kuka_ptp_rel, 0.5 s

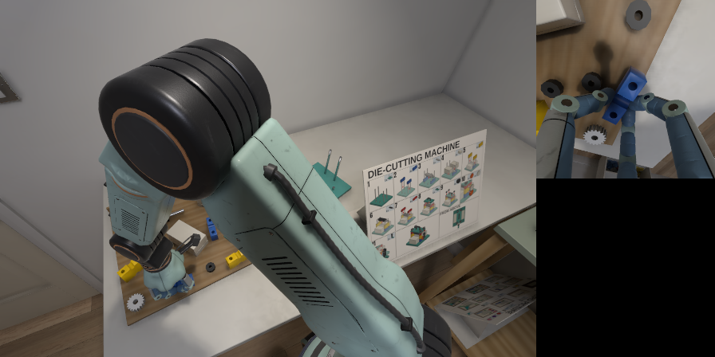R joints -25 30 118 -8 26 -127, 368 187 47, -1 0 -100, -93 36 0, 13, tips 0 -23 146, 7 8 143, -7 8 143. Torso joints 273. Base. Head -39 48. Camera 34 161 721, 52 -42 -74, -63 -78 0

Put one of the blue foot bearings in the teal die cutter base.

PTP_REL {A1 12.69, A2 -8.27, A3 5.46, A4 1.84, A5 2.15, A6 -2.73}
GRIP(0.0)
